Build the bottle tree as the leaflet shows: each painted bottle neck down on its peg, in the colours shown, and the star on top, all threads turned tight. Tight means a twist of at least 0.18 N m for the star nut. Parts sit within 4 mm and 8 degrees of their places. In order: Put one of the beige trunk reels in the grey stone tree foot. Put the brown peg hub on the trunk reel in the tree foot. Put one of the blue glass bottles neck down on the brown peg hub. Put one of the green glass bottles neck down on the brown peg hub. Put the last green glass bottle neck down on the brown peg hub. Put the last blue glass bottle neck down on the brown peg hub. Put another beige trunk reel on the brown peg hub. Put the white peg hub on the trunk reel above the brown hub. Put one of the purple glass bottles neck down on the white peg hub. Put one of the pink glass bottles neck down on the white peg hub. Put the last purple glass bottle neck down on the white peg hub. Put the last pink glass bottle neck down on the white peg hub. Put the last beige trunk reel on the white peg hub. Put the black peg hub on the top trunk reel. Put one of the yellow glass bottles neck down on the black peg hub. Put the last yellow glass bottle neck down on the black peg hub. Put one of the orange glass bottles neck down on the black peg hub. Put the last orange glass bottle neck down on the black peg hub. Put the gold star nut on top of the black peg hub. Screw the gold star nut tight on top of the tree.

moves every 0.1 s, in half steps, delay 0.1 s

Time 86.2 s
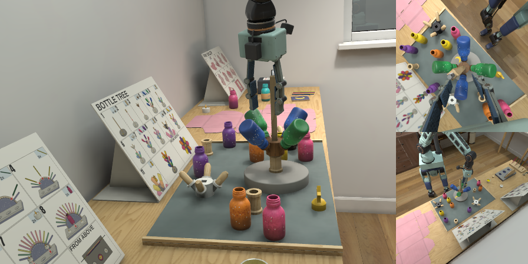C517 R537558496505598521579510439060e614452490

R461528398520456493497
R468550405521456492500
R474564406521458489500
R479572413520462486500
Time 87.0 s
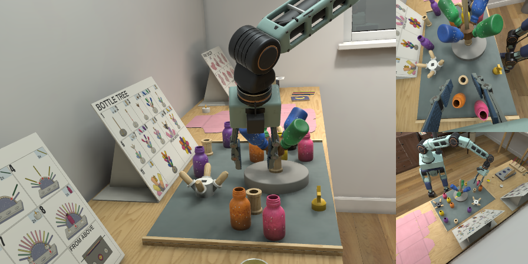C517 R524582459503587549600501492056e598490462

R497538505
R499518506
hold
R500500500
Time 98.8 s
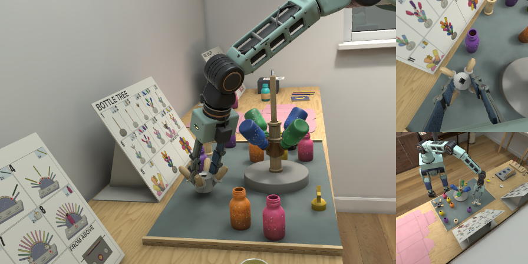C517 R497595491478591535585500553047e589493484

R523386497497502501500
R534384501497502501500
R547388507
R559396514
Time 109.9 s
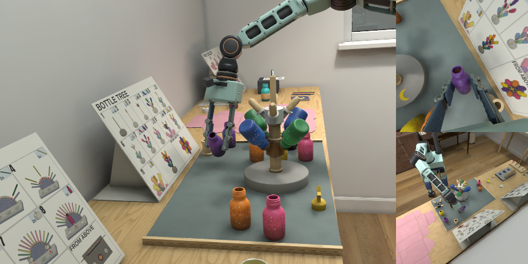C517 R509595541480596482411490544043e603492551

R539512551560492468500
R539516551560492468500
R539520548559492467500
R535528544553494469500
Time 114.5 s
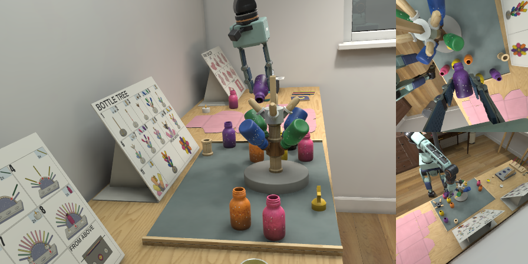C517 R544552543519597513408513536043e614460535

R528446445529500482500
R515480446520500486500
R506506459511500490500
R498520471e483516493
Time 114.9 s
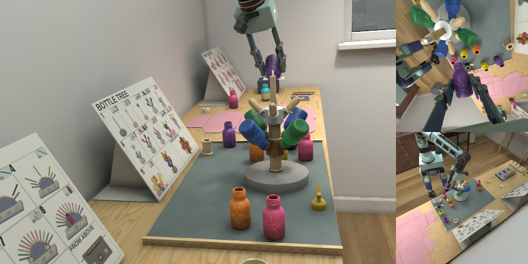C517 R549540532531589534410516540043e612456522

R497516485
hold
hold
hold
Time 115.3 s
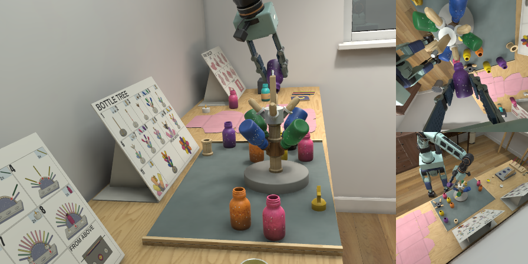C517 R549543528533588535410517540043e609459521

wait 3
R499506495
R495514488501500503500
R496518484
R497520482
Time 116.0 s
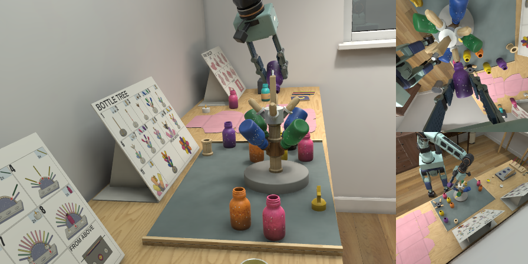C517 R549545527532588535410517540043e609459520

R496526479
R494528478
R495524481
R496518486
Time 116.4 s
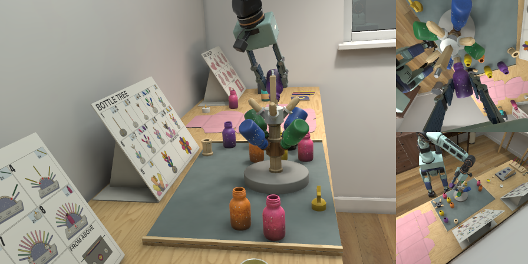C517 R548550522532588535410516540043e606461519

R498510492
R499504497
hold
hold
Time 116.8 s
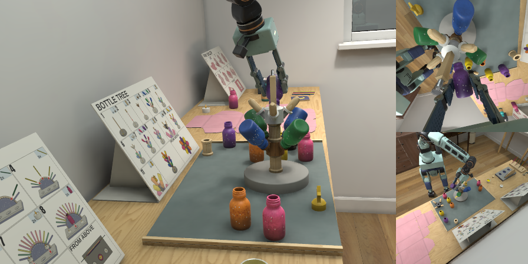C517 R547552520531588535410516540043e605462518

R500498500501500498517
hold
R498498499
hold
R500500500
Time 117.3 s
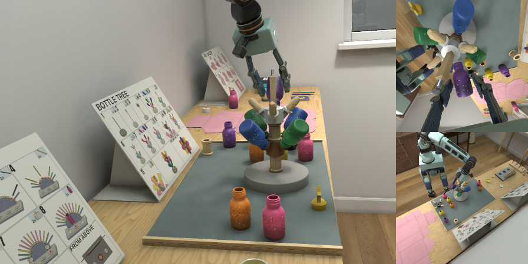C517 R547552520532588535410517540060e605463518

hold
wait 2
R496486495499500502500
R491474483498502503500
R489468459491502511500
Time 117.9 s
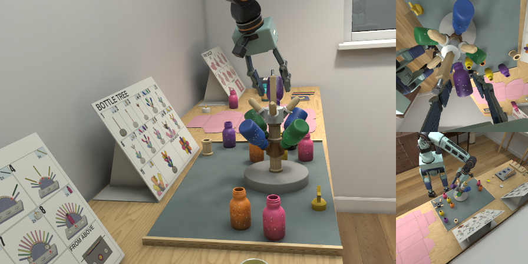C517 R547551520532588535410516540060e605463518

R489474436483504520500
R489494419473506533500
R487514409466510542500
R484526402462512545500
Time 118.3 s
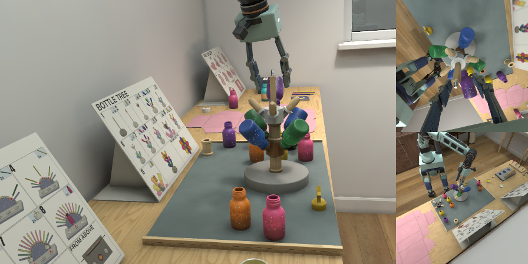C517 R544547507519595524409507542060e611456517

R480534404460514544500
R483544404457516545500e546472525
R490548406455516541500
R498550406454516538500
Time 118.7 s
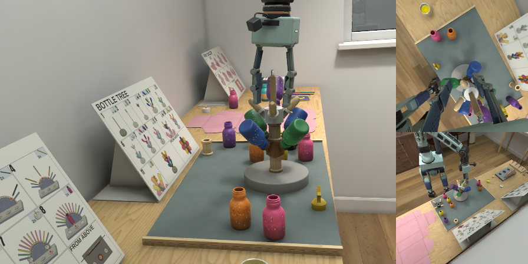C517 R540554486487599496414491551060e622447521

R501554408454516535500
R505556410455516534500
R505558412455516529500
R505558412454512526500
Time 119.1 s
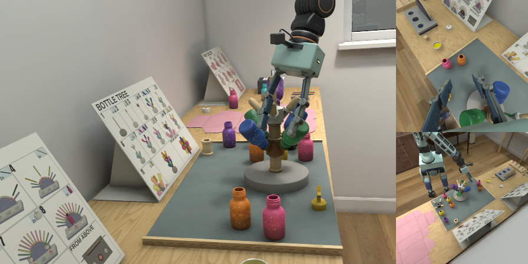C517 R541566466459586468424488564060e624446522

R504564414455512525500
R499568427464510521500
R494570439474506517500
R489558459483504509500
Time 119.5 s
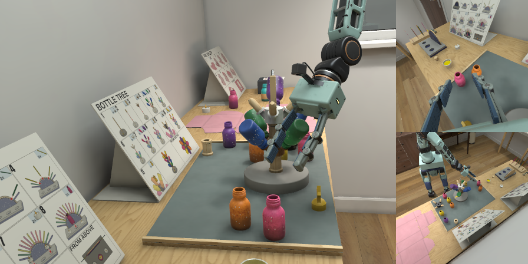C517 R541579449442564449432497573060e609458519

R490536482
R495518492
R499508497
hold
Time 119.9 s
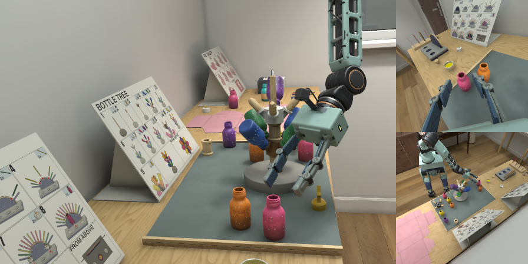C517 R539587443439558446433500574060e600469518

hold
hold
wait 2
R497510498
R491522492
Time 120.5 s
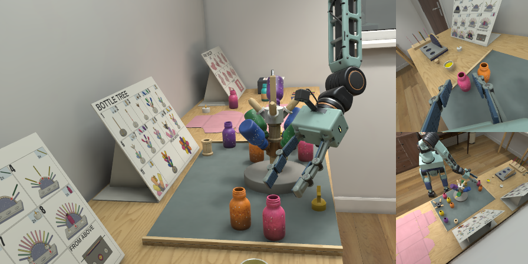C517 R539588443439558446433500574060e600470518

R483540485
R479554481
R479554481499500502500
R483546485
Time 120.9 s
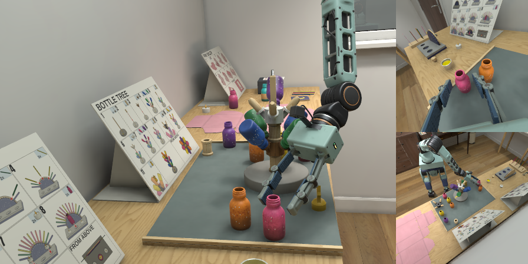C517 R535597439439558445433500574060e595477515

R488534488
R492520493500500500473
R495510497
R498504499
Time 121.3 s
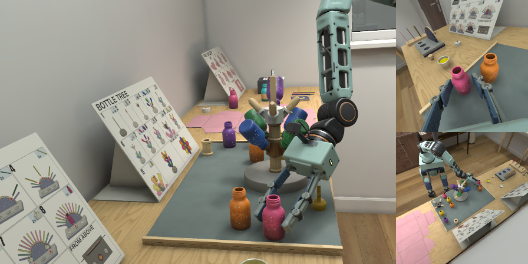C517 R532603437439557445433499574052e591486513

hold
hold
R500486500
R502470501500502496500
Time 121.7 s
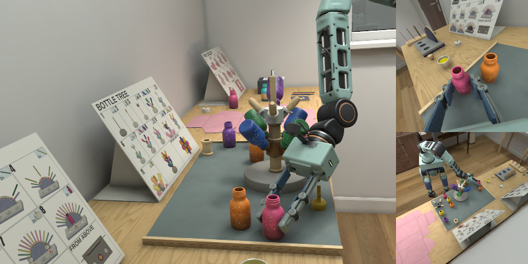C517 R532603437439557445433500574043e590486513

R503456506494508478500
R505456512486516457500
R507470520480526432500
R510490527477536417500
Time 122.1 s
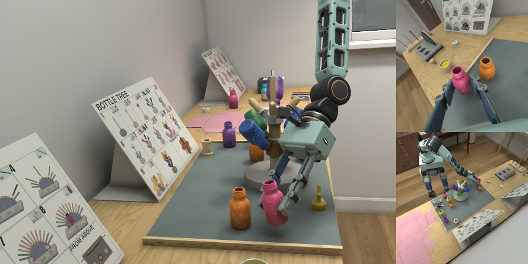C517 R533595439448567446442519579043e595477517

R510500527481544410500
R511506525486548406500
R512508523493552405500
R513512526502554406500
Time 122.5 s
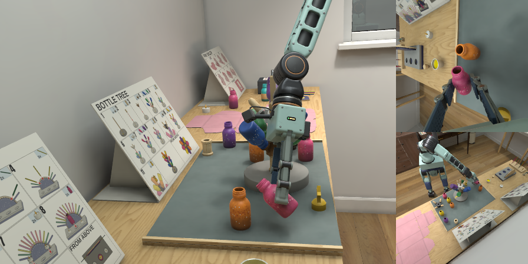C517 R536596445483584449498551586043e597476522

R511516525511556407500
R509522524516554410500
R507530523521548422500
R508538521522538436500
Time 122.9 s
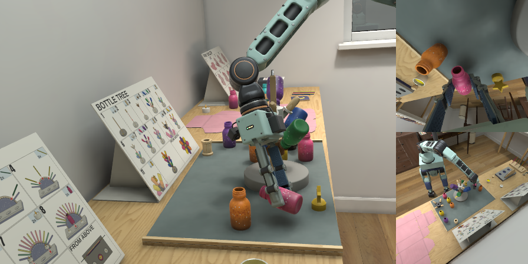C517 R538599451524586455560523576043e590486508

R507540511515522463500
R503536502506508485500
R502520501
R500508500502502501500
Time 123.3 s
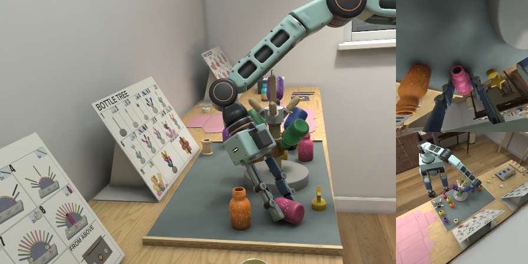C517 R539607453539582458574500568043e585503501

hold
R500500500500500500500
hold
hold
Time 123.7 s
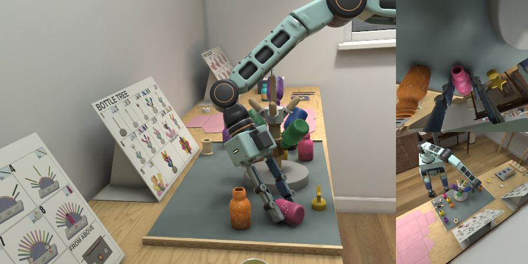C517 R539607453538583458574500567043e585503501

hold
R500500500500500500511
R500498500
R500498500506500506500
R500498500513500513500
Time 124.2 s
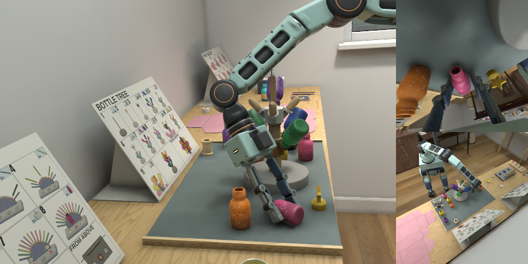C517 R539607453538583458574500567054e585503501

R504498498526500522500
R504498498537500531500
R505496496545500538500
R505498496547500542500
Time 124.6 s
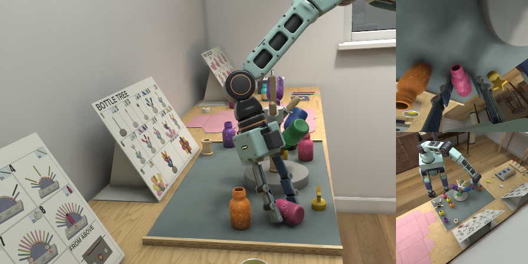C517 R539607453524594474574499567054e589489493

R504498498549500543500
R505498496549500543500
R503498495547500542500
R500498496541500536500
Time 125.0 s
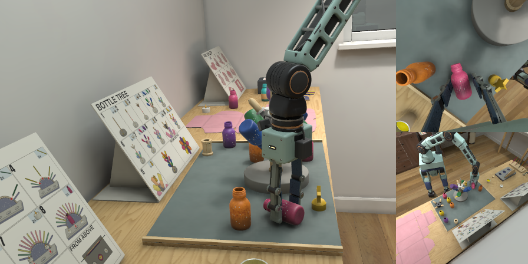C517 R540606452493599509575499567054e603474468

R502500497530500527500
R501500498522500518479
R499502502511500509500
R500504500
